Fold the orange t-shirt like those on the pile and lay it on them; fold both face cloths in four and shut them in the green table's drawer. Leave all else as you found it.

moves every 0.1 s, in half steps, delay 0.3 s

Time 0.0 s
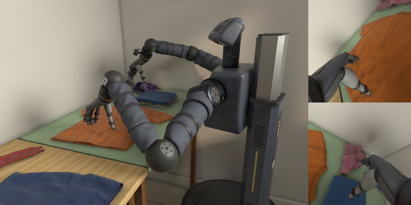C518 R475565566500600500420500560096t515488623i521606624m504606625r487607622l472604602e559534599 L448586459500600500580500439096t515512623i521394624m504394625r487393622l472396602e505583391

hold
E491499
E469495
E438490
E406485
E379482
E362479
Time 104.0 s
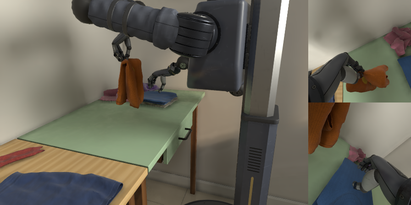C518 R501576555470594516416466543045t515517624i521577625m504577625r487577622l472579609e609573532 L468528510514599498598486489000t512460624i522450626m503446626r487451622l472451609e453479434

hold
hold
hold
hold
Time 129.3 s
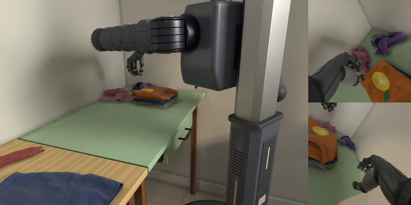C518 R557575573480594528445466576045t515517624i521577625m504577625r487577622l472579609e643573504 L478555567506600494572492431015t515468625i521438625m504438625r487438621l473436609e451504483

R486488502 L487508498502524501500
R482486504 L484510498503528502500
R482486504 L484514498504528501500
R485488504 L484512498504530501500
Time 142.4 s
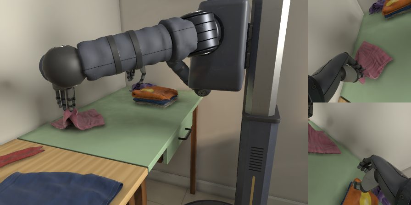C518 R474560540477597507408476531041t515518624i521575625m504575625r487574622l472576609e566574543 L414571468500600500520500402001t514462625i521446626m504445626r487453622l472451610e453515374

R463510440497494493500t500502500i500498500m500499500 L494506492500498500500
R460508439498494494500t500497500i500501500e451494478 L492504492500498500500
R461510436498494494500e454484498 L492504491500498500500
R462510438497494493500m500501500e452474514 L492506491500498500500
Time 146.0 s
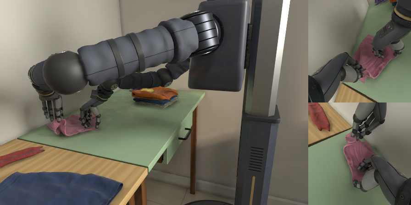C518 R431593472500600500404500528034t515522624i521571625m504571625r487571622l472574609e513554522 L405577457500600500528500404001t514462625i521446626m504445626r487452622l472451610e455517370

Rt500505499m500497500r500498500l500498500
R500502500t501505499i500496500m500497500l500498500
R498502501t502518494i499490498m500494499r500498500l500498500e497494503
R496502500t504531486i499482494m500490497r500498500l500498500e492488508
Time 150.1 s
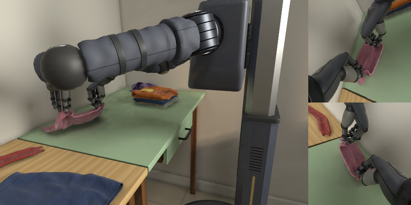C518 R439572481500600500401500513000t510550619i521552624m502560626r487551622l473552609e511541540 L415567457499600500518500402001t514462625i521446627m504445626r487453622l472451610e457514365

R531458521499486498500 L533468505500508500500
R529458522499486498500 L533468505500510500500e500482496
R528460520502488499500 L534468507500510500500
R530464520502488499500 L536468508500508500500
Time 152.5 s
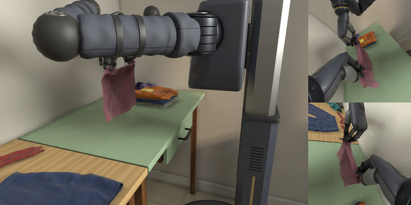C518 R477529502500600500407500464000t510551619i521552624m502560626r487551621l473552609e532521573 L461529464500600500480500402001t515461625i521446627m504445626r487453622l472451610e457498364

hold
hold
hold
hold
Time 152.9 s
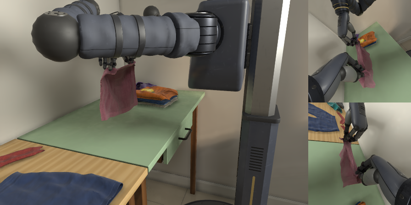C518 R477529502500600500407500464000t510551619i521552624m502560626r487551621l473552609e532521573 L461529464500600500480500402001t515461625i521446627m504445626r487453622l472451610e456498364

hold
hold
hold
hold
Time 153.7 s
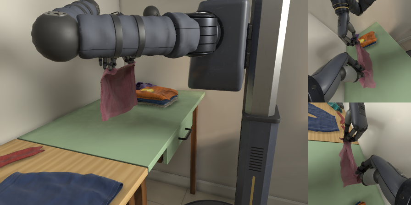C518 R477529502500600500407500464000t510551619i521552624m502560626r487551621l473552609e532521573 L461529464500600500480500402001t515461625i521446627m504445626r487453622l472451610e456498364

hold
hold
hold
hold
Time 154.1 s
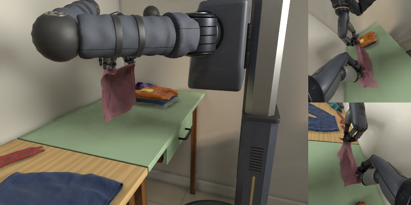C518 R477529502500600500407500464000t510551619i521552624m502560626r487551621l473552609e532521573 L461529464500600500480500402001t515461625i521446627m504445626r487453622l472451610e456498364

hold
hold
hold
hold
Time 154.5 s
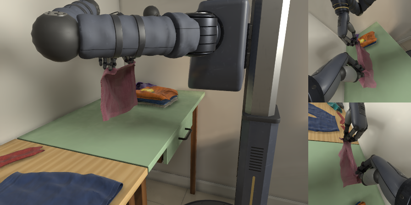C518 R477529502500600500407500464000t510551619i521552624m502560626r487551621l473552609e532521573 L461529464500600500480500402001t515461625i521446627m504445626r487453622l472451610e456498364

hold
hold
hold
hold
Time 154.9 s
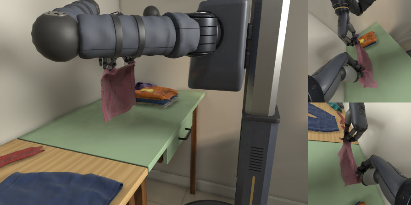C518 R477529502500600500407500464000t510551619i521552624m502560626r487551621l473552609e532521573 L461529464500600500480500402001t515461625i521446627m504445626r487453622l472451610e456498364

hold
hold
hold
hold
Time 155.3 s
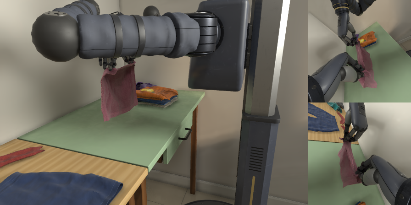C518 R477529502500600500407500464000t510551619i521552624m502560626r487551621l473552609e532521573 L461529464500600500480500402001t515461625i521446627m504445626r487453622l472451610e456498364

hold
hold
hold
R506500478 L506500478
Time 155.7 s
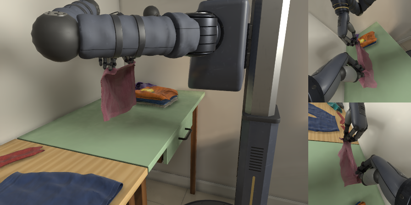C518 R477529502500600500407500464000t510551619i521552624m502560626r487551621l473552609e532521573 L461529464500600500480500402001t515461625i521446627m504445626r487453622l472451610e456498364

R514500457 L513500455
R518500446 L515500443
R517500445 L515500443
R517500449 L516502445
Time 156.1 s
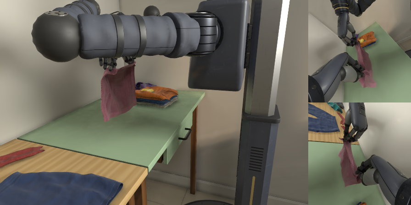C518 R478529500500600500407500464000t510551619i521552624m502560626r487551621l473552609e531521572 L462529461500600500480500402001t515461625i521446627m504445626r487453622l472451610e457499362

R516500452 L516502447
R518500451 L516500447
R519500448e463478470 L516500445
R518500446e466464476 L516500445
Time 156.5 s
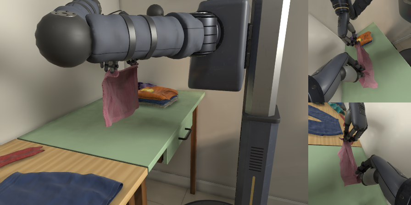C518 R482529488500600500407500464000t510551619i521552624m502560626r487551621l473552609e523520566 L465529449500600501480501402001t515461625i521446627m504445626r487453622l472451610e465499351

R518500451e467470473 L515500450
R516502462e474478474 L516504461
R515504474e484480487 L513506470
R515506478e488480492 L514506477
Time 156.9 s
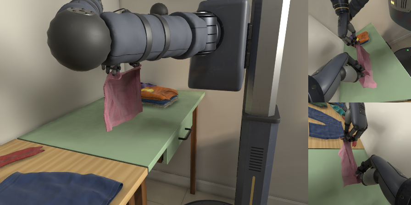C518 R486529477500600500407500464000t510551619i521552624m502560626r487551621l473552609e514516560 L469529438500600501480501402001t515461625i521446627m504445626r487453622l472451610e474500341

R515508480e489482490 L515508478
R517508479e488486488 L514508477
R516506478e485494480 L514508477
R516506478 L514508477
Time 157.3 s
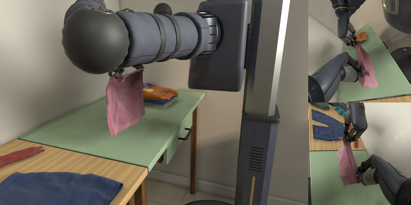C518 R489530470500600500407500464000t510551619i521552624m502560626r487551621l473552609e510511556 L473530432500600500480500402001t515461625i521446627m504445626r487453622l472451610e482500334

R514510481 L510508478
R502514490 L500512489
R492518501 L491520500
R486522508 L485522505
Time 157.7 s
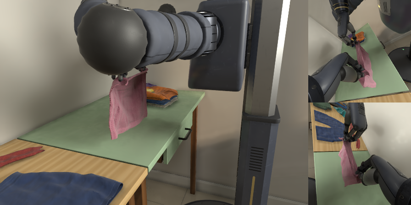C518 R493532465500600500407500464000t510551619i521552624m502560626r487551621l473552609e507509551 L476532427500600501480500402001t515461625i521446627m504445626r487453622l472451610e489500330

R484524509 L483522507
R486522508 L483522507
R486522508 L483522505
R481522511 L479522507
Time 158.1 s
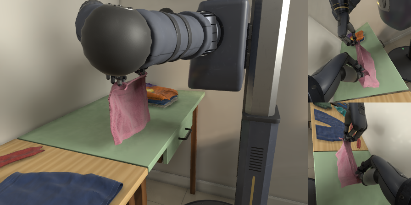C518 R491536465500600500407500464000t510551619i521552624m502560626r487551621l473552609e507512551 L474536427500600500480500402001t515461625i521446627m504445626r487453622l472451610e491500329

R475524513 L474522509
R473524514 L471524513
R473524514 L471524513
R473524514 L472524510
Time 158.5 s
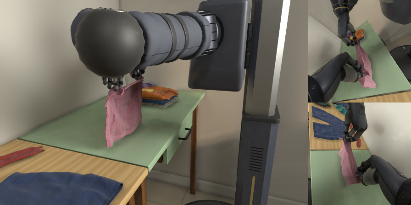C518 R487540467500600500407500464000t510551619i521552624m502560626r487551621l473552609e509515553 L470540428500600500480500402001t515461625i521446627m504445626r487453622l472451610e488501331

R473524514 L472524510
R473524514e515526509 L472524510
R473524514e514528507 L471524513
R470524515 L467526514
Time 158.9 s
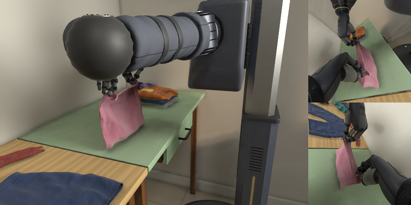C518 R481545470500600500407500464000t510551619i521552624m502560626r487550621l473552609e512519556 L465545431500600500480500402001t515461625i521446627m504445626r487453622l472451610e484502333

R464526518 L462526514
R462526519 L461526515
R462528519 L461528515e475504522
R462528519 L461528517
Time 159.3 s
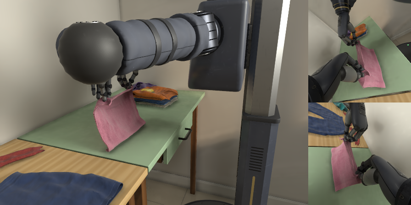C518 R475551472500600500407500464000t510551619i521552624m502560626r487550621l473552609e515523558 L458551434500600500480500402001t515461625i521446627m504445626r487453622l472451610e479504337

R462526519 L461526517
R463526520 L462526514
R463528520 L461526515
R462526519 L461526517
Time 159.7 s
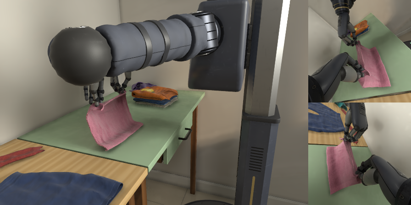C518 R467556476500600500407500464000t510551619i521552624m502560626r487550621l473552609e517526559 L450556437500600500480500402001t515461625i521446627m504445626r487453622l472451610e474506341

R462524519 L461526517
R462524519 L461524515
R463526520 L462524514
R465524520 L463522516
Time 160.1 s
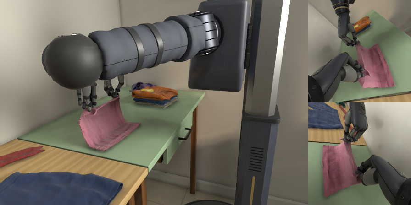C518 R459562479500600500407500464000t510551619i521552624m502560626r487550621l473552609e518528559 L442562441500600500480500402001t515461625i521446627m504445626r487453622l472451610e469509346

R464524518 L463522516
R462524518 L462524514
R464524518 L464522513
R477516512 L478514510
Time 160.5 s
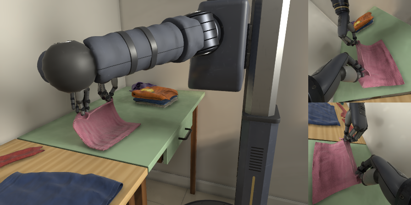C518 R451567483500600500407500464000t510551619i521552624m502560626r487550621l473552609e518530559 L434567444500600500480500402001t515461625i521446627m504445626r487453622l472451610e465511352

hold
R502500504
hold
hold
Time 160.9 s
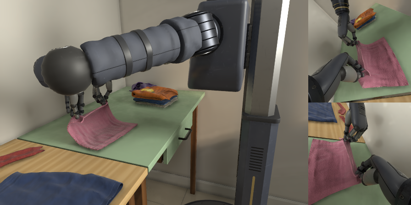C518 R445570485500600500407500464000t510551619i521552624m502560626r487550621l473552609e518531557 L428571447500600500480500402001t515461625i521446627m504445626r487453622l472451610e461514357

L497500499
R503502501 L501500497
R513506494e502496504 L510498493
R524508490e504500505 L518498490
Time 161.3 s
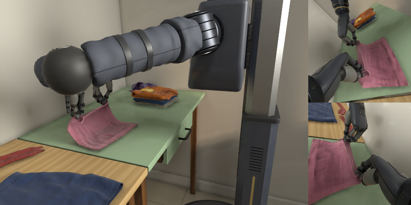C518 R445570486500600500407500464000t510551619i521552624m502560626r487550621l473552609e518531558 L428570447500600500480500402001t515461625i521446627m504445626r487453622l472451610e461514357

R528508488 L522500490e509492485
R526510489 L521502489e509490485
R523512492 L519506489500502500500
R523514492499502498500 L519510489
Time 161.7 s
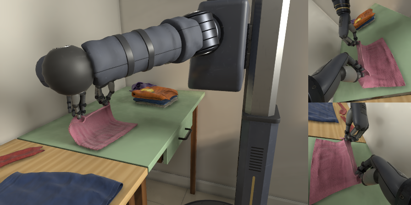C518 R449571484500600500407500464000t510551619i521552624m502560626r487550621l473552609e518531558 L431570446500600500480500402001t515461625i521446627m504445626r487453622l472451610e462514356

R520514491 L521512489500502500500
R522512490500502500500 L521512489500504500500
R522512490500504500500 L520514487
R520514491 L520514487500504500500
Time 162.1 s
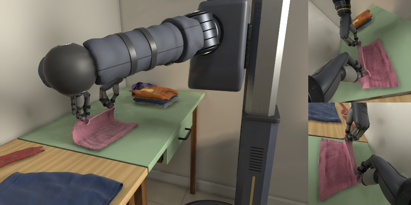C518 R454574482500600500406500465000t510551619i521552624m502560626r487550621l473552609e520533558 L435572444500600500479500402001t515461625i521446627m504445626r487453622l472451610e464513353

R518516492502502499500 L519518489
R518518492502502499500 L518520490498502501500
R520520491500504500500 L519522488497504499500
R520520491 L519522488
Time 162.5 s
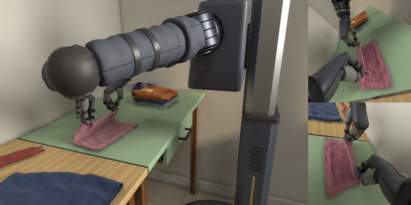C518 R458577479500600500405500467000t510551619i521552624m502560626r487550621l473552609e521536558 L440575441500600501476501403001t515461625i521446627m504445626r487453622l472451610e467513350

R520520491500502500500 L519522489500502500500
R518518492500502500500 L519522489500504500500
R515520494500504500500 L517524488
R513520494 L513524490500502500500
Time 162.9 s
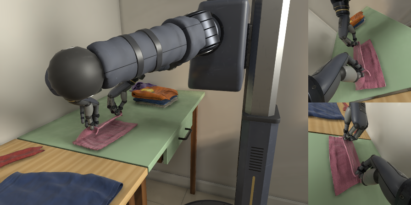C518 R462581477500600500405500470000t510551619i521552624m502560626r487550621l473552609e523539557 L444580439500600500474500403001t515461625i521445627m504445626r487453622l472451610e468514348

R513520494502502499500 L512524493500504500500
R515522494502502499500 L512524493
R515522494500504500500 L514526492498502501500
R513518494 L512522493
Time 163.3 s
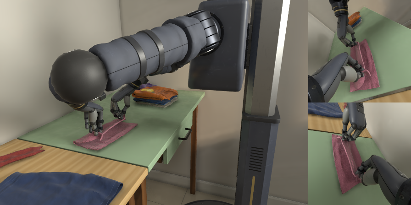C518 R465585476500600500404500472000t510551619i521552624m502560626r487550621l473552609e524543556 L447585437500600500472500404001t515461625i521445627m504445626r487453622l472451610e470515347

L507512495500502500500
hold
hold
R504502498 L499504498
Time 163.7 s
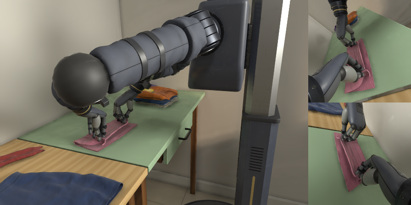C518 R468590474500600500403500474000t510551619i521552624m502560626r487550621l473552609e526546555 L450589436500600500470500405001t515461625i521445627m504445626r487453622l472451610e471517346

R508506499 L501506497
R510506498 L500506496
R510506498e501498502 L500506496
hold
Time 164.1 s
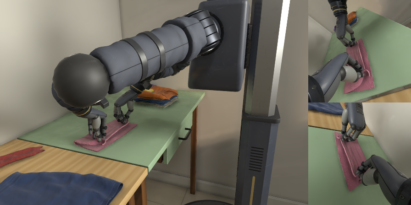C518 R468590474500600500403500474000t510551619i521552624m502560626r487550621l473552609e526546555 L450590436500600500470500405001t515461625i521445627m504445626r487453621l472451610e471517346

hold
hold
R502500504502500495500t509523487i499485493m503485494r500501500l499501500 L499500498494500502500t506459477i498525488m501511494r500498500l500498500
R503498503504500489500t507505497i499497497m502494496r500508501l499507501 L499498498489500505500t503479490i499510495m500502497r500491501l499493501
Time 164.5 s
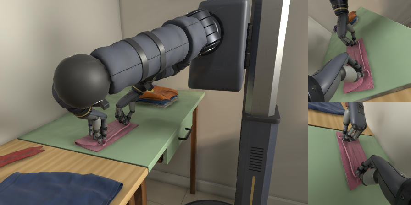C518 R470591473500600500403500474000t510551619i521552624m502560626r487550621l473552609e526546555 L450591436500600500470500405001t515461625i521445627m504445626r487453621l472451610e471517346

R501496502503500488500t505484504i500510501m502504498r500515501l499511500 L498498496487500506500t501504498i500492499m500491499r499484501l499484500
R501496502503500488500t505475505i501514501m501507498r501512500l500514500 L498498496488500503500t500513500i500489499m499489500r500483501l500482500
R501496502503500488500t505471506i500514501m501506498r501509499l500509500 L500496496488500503500t500516500i500488498m500489500r501489499
R500496500503500488500t503480503i500511500m501504499r500505499l501508500 L501496497489500505500i500491499m500494500r501493499l501493499
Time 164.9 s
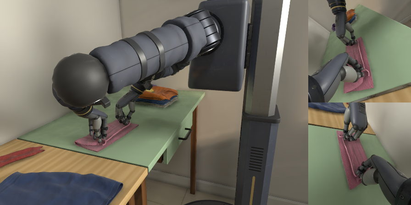C518 R470591473504600501404504474000t510551619i520554624m503562627r487555622l472556610e525546554 L450590435498600495470495405002t515460625i521444627m505443625r487448622l472447610e470517347

R503498501504500489500t500494501i500509501 L501498497489500505500t500504500i500497500m500498500
R505498502502500490500t500501500r500502500 L500498496490500502500i500501500m500501500
R508498503502500490500i500501500m500499500 L501498493490500502500i500502500e493490505
R510498502503500492500i500496500m500498501 L500498491493500503500i500501500
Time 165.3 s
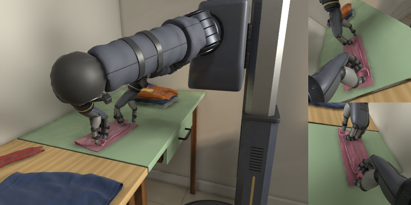C518 R471590474513599504404514474031t516523624i521568625m504569625r487567621l472568610e522544553 L450590434496599487470486406029t515475624i521431625m504432625r488433621l472431609e469516348

R519500505500500496500 L499498483496500502500
R529500507t499501500i500496500 L498500470498500501500
R532500508i500498500 L498500466
R534500507 L500500465
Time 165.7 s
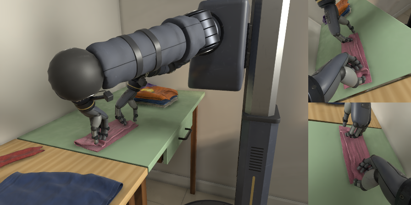C518 R473590475520598506405520475029t516525624i521570625m504568625r488568621l473570609e521543552 L450590432494598481470480407027t515474624i521432625m504433625r488432621l472430609e468515349

R533500510 L498500466
R533500510 L496500467
R533500510 L498500466
R533498510500498500500 L499498468
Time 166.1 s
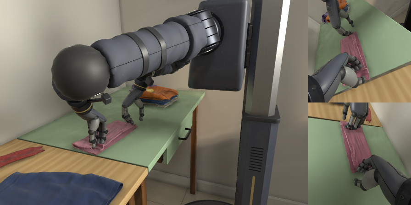C518 R480590476520598505405520475026t515526624i521567625m505567626r488568621l473570609e524544555 L449590425493598480470479407027t515474624i521432625m504433625r488432621l472430609e472513344

R525482518499492503500 L499482478504500498500
R516468528499486507500 L499468487507500497500
R512460534497484508500e524464544 L499460492507500497500
R512460534497484508500 L499460494507500497500
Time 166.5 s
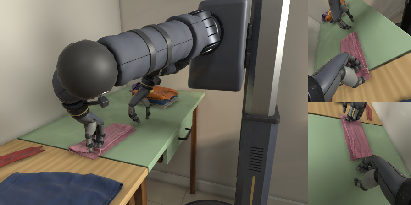C518 R487589479520598505406520473026t515526624i521567625m505567626r488568621l473570609e529544558 L449589418494598481470480407027t515474624i521432625m504433625r488432621l472430609e476511340

R512460532497484508500 L499460494508500499500
R513464529497484508500 L499462494508500499500
R508478518498490505500 L500478496506500498500
hold
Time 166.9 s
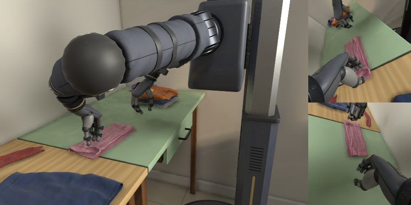C518 R490581486512599505409513462026t515526624i521567625m505567626r488568621l473570609e534538567 L449581416496599487470486406027t515474624i521432625m504433625r488432621l472430609e480509336

hold
hold
hold
hold
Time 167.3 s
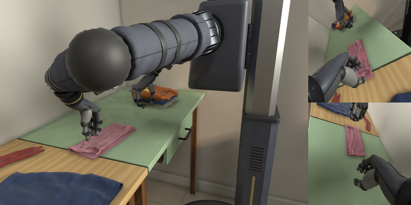C518 R491577489509600504411510456026t515526624i521567625m505567625r488568621l473570609e539534572 L449576415496599490470490405027t515474624i521432625m504433625r488432621l472430609e482507335

L504502520502504499500t500508500i500492500m500491500r500491500l500491500
L509504540504508498500t500510500i500490500m500490500r500490500l500490500
L510506548504510498500
L509506546504510498500t500504500e470508526
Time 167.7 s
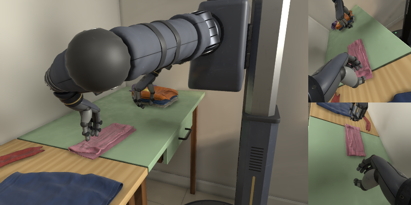C518 R491577489509599504411510456026t515526624i521567625m505567626r488568621l473570609e539534572 L449577416497599490469490405027t515474624i521432625m504433625r488432621l472430609e482507335

L509504546504508498500
L509504546506508498500
L511506545506508498500
L510506544504508498500
